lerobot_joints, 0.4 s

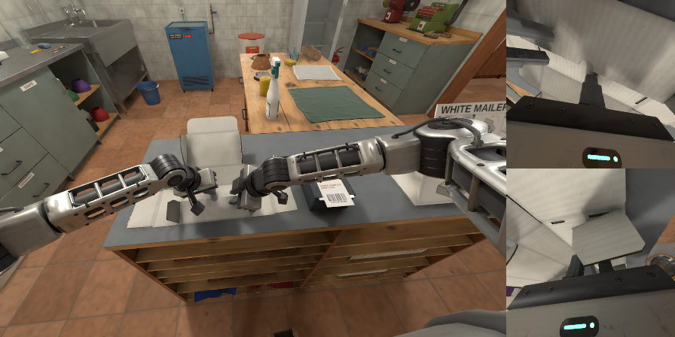R joints 74 33 -106 104 47 -38 8, 455 -14 36, 37 48 -80, -93 22 -30, 22. L joints 56 31 -79 91 52 -57 62, 505 55 17, 35 -33 -88, 7 94 -32, 0. Torso joints 449. Base. Head -10 46. Camera 115 -15 504, 69 -12 -72, -17 -98 0
{"right_j1.pos": 74.1, "right_j2.pos": 33.0, "right_j3.pos": -105.9, "right_j4.pos": 103.6, "right_j5.pos": 47.3, "right_j6.pos": -37.8, "right_j7.pos": 8.4, "right_grip.pos": 20, "left_j1.pos": 56.4, "left_j2.pos": 31.0, "left_j3.pos": -78.8, "left_j4.pos": 91.4, "left_j5.pos": 52.4, "left_j6.pos": -56.7, "left_j7.pos": 61.9, "left_grip.pos": 0, "t1.pos": 449.0, "forward.pos": 0.0, "left.pos": 0.0, "turn_left.pos": 0.0, "pan.pos": -9.9, "tilt.pos": 45.9}

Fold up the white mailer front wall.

{"right_j1.pos": 76.7, "right_j2.pos": 34.2, "right_j3.pos": -105.3, "right_j4.pos": 107.8, "right_j5.pos": 50.8, "right_j6.pos": -41.1, "right_j7.pos": 8.2, "right_grip.pos": 19, "left_j1.pos": 55.8, "left_j2.pos": 30.4, "left_j3.pos": -79.5, "left_j4.pos": 89.8, "left_j5.pos": 52.9, "left_j6.pos": -56.7, "left_j7.pos": 61.3, "left_grip.pos": 3, "t1.pos": 447.8, "forward.pos": 0.0, "left.pos": 0.0, "turn_left.pos": 0.0, "pan.pos": -9.9, "tilt.pos": 45.9}
